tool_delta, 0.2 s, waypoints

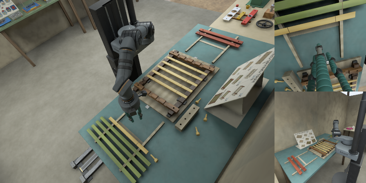R -159 807 442, 0 100 2, -97 0 25, 42. Base. Camera 869, -15 78 61, 98 18 0

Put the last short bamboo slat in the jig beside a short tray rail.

R540518505500501501500 B500500500
